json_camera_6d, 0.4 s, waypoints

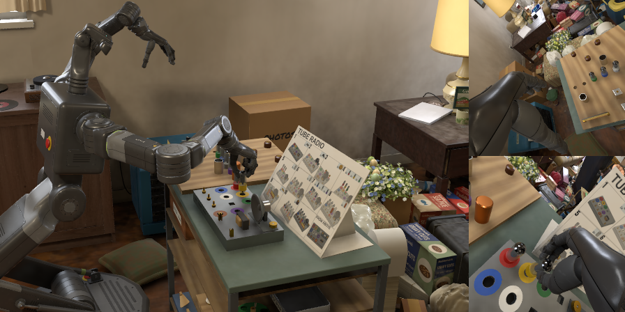R 28 62 2117, -1 92 40, 87 -19 46, 17, tips 15 31 124, 24 63 125, 5 63 125, -10 43 56, -22 41 51. L -294 -360 2379, -1 92 39, -88 18 -44, 96, tips 15 12 123, 21 -106 124, 4 -106 125, -13 -107 122, -28 -104 102. Base. Camera 1006, 1 -92 -39
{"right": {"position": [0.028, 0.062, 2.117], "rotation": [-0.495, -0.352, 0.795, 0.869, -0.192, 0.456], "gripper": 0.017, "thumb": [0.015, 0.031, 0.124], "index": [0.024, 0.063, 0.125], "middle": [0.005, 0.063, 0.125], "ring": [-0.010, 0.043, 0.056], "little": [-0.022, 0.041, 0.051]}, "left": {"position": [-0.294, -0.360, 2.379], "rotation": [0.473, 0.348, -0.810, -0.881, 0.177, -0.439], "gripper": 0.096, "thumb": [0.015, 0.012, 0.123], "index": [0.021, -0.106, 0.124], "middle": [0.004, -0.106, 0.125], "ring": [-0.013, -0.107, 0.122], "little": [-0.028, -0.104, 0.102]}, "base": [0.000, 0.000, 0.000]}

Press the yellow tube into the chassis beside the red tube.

{"right": {"position": [0.027, 0.070, 2.120], "rotation": [-0.495, -0.353, 0.794, 0.869, -0.193, 0.456], "gripper": 0.003, "thumb": [0.017, 0.056, 0.115], "index": [0.022, 0.050, 0.121], "middle": [0.005, 0.051, 0.119], "ring": [-0.011, 0.043, 0.056], "little": [-0.021, 0.041, 0.051]}, "left": {"position": [-0.294, -0.360, 2.379], "rotation": [0.473, 0.348, -0.810, -0.881, 0.177, -0.439], "gripper": 0.096, "thumb": [0.015, 0.012, 0.123], "index": [0.021, -0.106, 0.124], "middle": [0.004, -0.106, 0.125], "ring": [-0.013, -0.107, 0.122], "little": [-0.028, -0.104, 0.102]}, "base": [0.000, 0.000, 0.000]}
